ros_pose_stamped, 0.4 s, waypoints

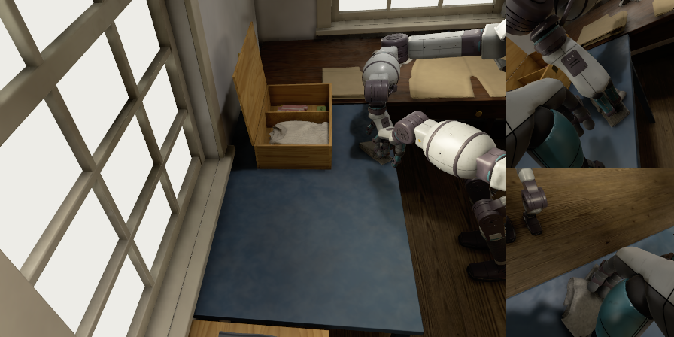R 636 48 49, 26 -39 -88, -50 73 -47, 77, tips 21 11 153, 30 108 153, 6 109 153. L 605 215 109, 0 0 -100, -47 88 0, 50, tips 21 -23 153, 30 -94 154, 5 -93 154. Base. Camera 829 1408 1156, 18 -72 -67, -98 -14 -11
right_pose: {position: {x: 0.6355, y: 0.0476, z: 0.0488}, orientation: {x: -0.287, y: 0.927, z: -0.233, w: 0.070}}
right_gripper: {position: 0.0767}
right_thumb: {thumb_x: 0.0212, thumb_y: 0.0112, thumb_z: 0.1532}
right_index: {index_x: 0.0298, index_y: 0.1077, index_z: 0.1532}
right_middle: {middle_x: 0.0063, middle_y: 0.1089, middle_z: 0.1528}
left_pose: {position: {x: 0.6052, y: 0.2150, z: 0.1092}, orientation: {x: -0.245, y: 0.970, z: 0.000, w: 0.002}}
left_gripper: {position: 0.0504}
left_thumb: {thumb_x: 0.0214, thumb_y: -0.0227, thumb_z: 0.1533}
left_index: {index_x: 0.0300, index_y: -0.0936, index_z: 0.1544}
left_middle: {middle_x: 0.0055, middle_y: -0.0933, middle_z: 0.1543}
base: {forward: 0.0000, left: 0.0000, turn_left: 0.000}

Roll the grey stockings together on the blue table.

right_pose: {position: {x: 0.6391, y: 0.0413, z: 0.0468}, orientation: {x: -0.284, y: 0.935, z: -0.206, w: 0.057}}
right_gripper: {position: 0.0801}
right_thumb: {thumb_x: 0.0212, thumb_y: 0.0115, thumb_z: 0.1533}
right_index: {index_x: 0.0298, index_y: 0.1127, index_z: 0.1537}
right_middle: {middle_x: 0.0063, middle_y: 0.1107, middle_z: 0.1540}
left_pose: {position: {x: 0.6057, y: 0.2148, z: 0.1091}, orientation: {x: -0.245, y: 0.970, z: 0.000, w: 0.002}}
left_gripper: {position: 0.0505}
left_thumb: {thumb_x: 0.0212, thumb_y: -0.0223, thumb_z: 0.1534}
left_index: {index_x: 0.0301, index_y: -0.0935, index_z: 0.1544}
base: {forward: 0.0001, left: 0.0002, turn_left: 0.000}
